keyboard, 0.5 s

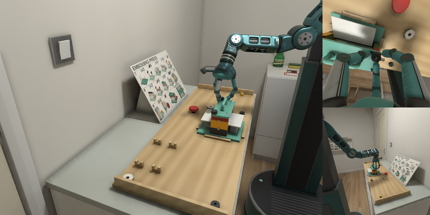R 271 394 967, 0 100 0, 63 0 78, 34, tips 0 -26 152, 22 13 152, -22 13 152. Base. Camera 528, 0 42 91, 100 1 0

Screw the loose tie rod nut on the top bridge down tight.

> x16 thumb 0 12 0 index -10 -6 0 middle 5 -4 0
